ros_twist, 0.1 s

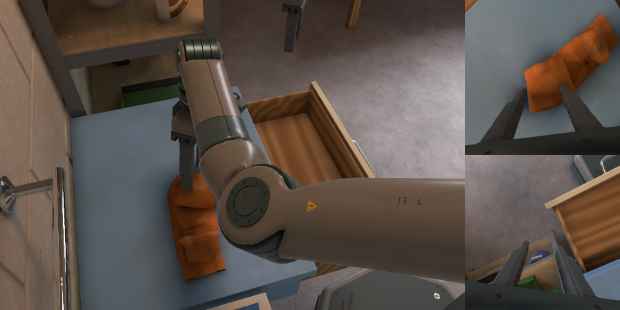R 555 -441 951, 0 0 -100, -1 100 0, 50. L 647 11 904, 0 26 -97, 2 96 26, 66. Base. Camera 405 458 1604, 20 -58 -79, -94 -33 0

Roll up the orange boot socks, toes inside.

right_twist: {linear: {x: 0.000, y: 0.000, z: 0.000}, angular: {x: 0.00, y: 0.00, z: 0.00}}
right_gripper: {position: 0.050}
left_twist: {linear: {x: -0.007, y: 0.010, z: -0.037}, angular: {x: 0.01, y: 0.00, z: 0.11}}
left_gripper: {position: 0.049}
cmd_vel: {linear: {x: 0.000, y: 0.000}, angular: {z: 0.00}}
